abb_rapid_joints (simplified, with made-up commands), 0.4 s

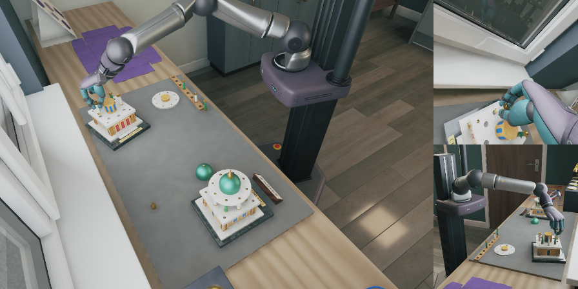R joints 24 72 68 59 -98 57 63, 792 6 147, 6 0 -100, 94 -35 6, 2, tips 16 38 125, 24 56 125, 6 55 125, -10 41 60, -22 40 55. Torso joints 657. Base. Camera 603 901 798, -18 -66 -73, -96 27 -1
MoveAbsJ [24.5,72.0,68.0,59.1,-97.8,57.0,62.7], v10, fine, tool0;
g_MoveTo 2.4;
Set_thumb [15.5,38.3,124.6];
Set_index [23.8,56.4,125.1];
Set_middle [6.5,54.9,124.9];
Set_ring [-9.6,41.5,60.3];
Set_little [-21.7,40.2,54.9];
Set_torso [656.6];
Set_base [0.0,0.0,0.0];

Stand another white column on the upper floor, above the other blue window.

MoveAbsJ [22.0,73.2,66.8,55.7,-96.6,59.4,59.6], v40, fine, tool0;
g_MoveTo 0.0;
Set_thumb [16.6,42.5,123.5];
Set_index [23.0,53.1,124.3];
Set_middle [6.4,53.8,125.0];
Set_little [-21.5,40.2,55.0];
